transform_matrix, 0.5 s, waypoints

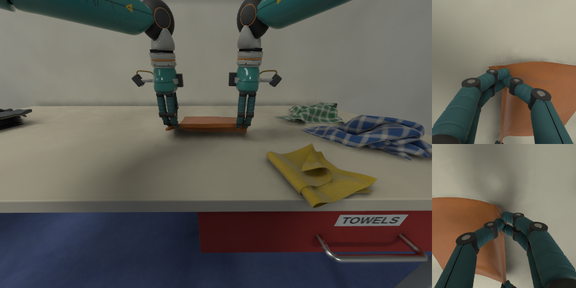R 603 -77 847, 10 1 -100, -100 1 -10, 0, tips 0 -8 146, 12 4 148, -12 4 147. L 609 129 845, 10 1 -100, 100 -1 10, 0, tips 0 6 146, 12 1 145, -12 -5 148. Base. Head 0 26. Camera 192 0 975, 90 0 -44, 0 -100 0
right matrix: -0.005 -0.995 0.098 0.603 -1.000 0.007 0.015 -0.077 -0.015 -0.098 -0.995 0.847; gripper: 0.000; thumb: 0.000 -0.008 0.146; index: 0.012 0.004 0.148; middle: -0.012 0.004 0.147
left matrix: 0.011 0.995 0.098 0.609 1.000 -0.012 0.010 0.129 0.011 0.098 -0.995 0.845; gripper: 0.000; thumb: 0.000 0.006 0.146; index: 0.012 0.001 0.145; middle: -0.012 -0.005 0.148
base: 0.000 0.000 0.000
head: 0.000 0.451

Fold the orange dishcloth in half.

right matrix: -0.006 -0.995 0.098 0.602 -1.000 0.007 0.014 -0.077 -0.015 -0.098 -0.995 0.847; thumb: 0.000 0.004 0.141; index: 0.012 -0.006 0.143; middle: -0.012 -0.005 0.143
left matrix: 0.011 0.995 0.098 0.609 1.000 -0.012 0.009 0.129 0.010 0.098 -0.995 0.845; thumb: 0.000 -0.004 0.141; index: 0.012 0.004 0.144; middle: -0.012 0.006 0.143
base: -0.050 0.048 0.004
